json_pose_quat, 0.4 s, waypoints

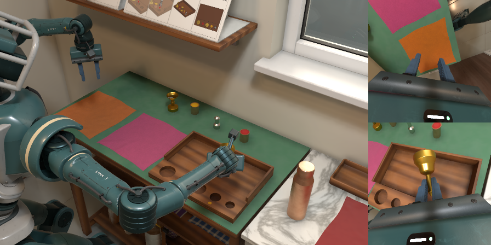R 454 -503 86, 60 36 -71, 51 -86 0, 11. L 430 101 210, 0 0 -100, -78 62 0, 44. Base. Camera -374 -1018 983, 62 51 -60, 63 -78 -2
{"right": {"position": [0.454, -0.503, 0.086], "rotation": [0.099, -0.893, -0.244, -0.364], "gripper": 0.011}, "left": {"position": [0.430, 0.101, 0.210], "rotation": [0.002, -0.436, 0.900, -0.002], "gripper": 0.044}, "base": [0.000, 0.000, 0.000]}

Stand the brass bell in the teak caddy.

{"right": {"position": [0.454, -0.502, 0.096], "rotation": [0.101, -0.892, -0.251, -0.363], "gripper": 0.000}, "left": {"position": [0.429, 0.101, 0.210]}}
